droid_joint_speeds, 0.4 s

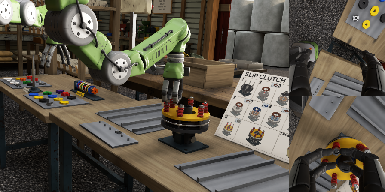R joints 13 9 28 80 110 159 82, 515 -296 979, 0 0 -100, 96 27 0, 13, tips 19 -15 130, 18 14 130, -18 10 128, -18 -9 129. L joints 22 37 40 24 136 125 -61, 622 416 1036, 1 0 -100, 100 9 1, 126, tips 19 74 147, 18 -74 147, -18 -74 146, -18 74 147. Torso joints 819. Base. Camera -482 -799 1250, 83 52 -22, 54 -84 6

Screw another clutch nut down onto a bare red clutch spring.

[0.00, -0.07, -0.09, 0.23, -0.25, 0.25, 1.80, 1.00, 0.000, 0.000, 0.000, 0.000, 0.000, 0.000, 0.000, 0.000, 0.000, 0.000, 0.000, 0.000, 0.00, 0.00, 0.00, 0.00, 0.00, 0.00, 0.00, 0.00, 0.000, 0.000, 0.000, 0.000, 0.000, 0.000, 0.000, 0.000, 0.000, 0.000, 0.000, 0.000, 0.000, 0.000, 0.000, 0.000]
